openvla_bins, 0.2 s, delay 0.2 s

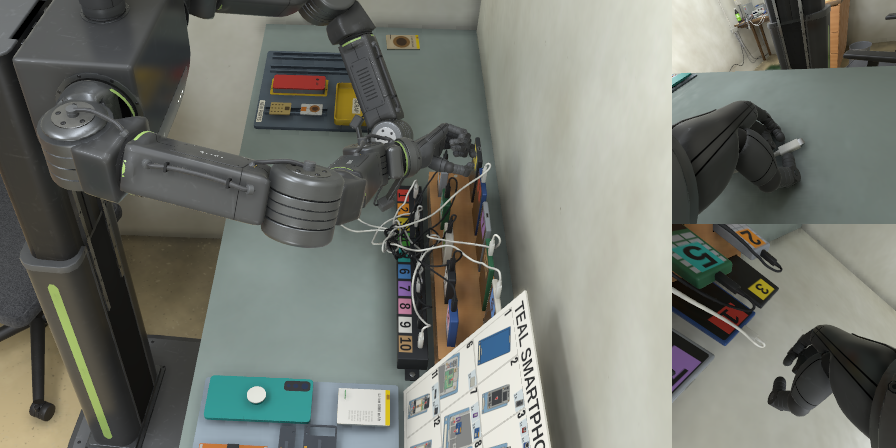R 236 -106 1343, 96 26 -5, 22 -69 69, 9, tips 14 24 90, 15 55 91, 5 36 63, -8 34 56, -18 33 50. L -23 -52 1620, -28 43 86, 74 -47 47, 9, tips 14 -24 90, 15 -55 91, 5 -37 63, -8 -34 56, -18 -32 50. Base. Camera 1109, 0 -71 -71

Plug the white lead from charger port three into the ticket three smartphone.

128 128 128 128 128 128 27 128 128 128 128 128 128 128 128 128 128 128 128 128 128 128 128 128 128 128 128 128 6 128 126 128 128 130 128 128 128 128 128 128 128 128 128 128 128 128 128
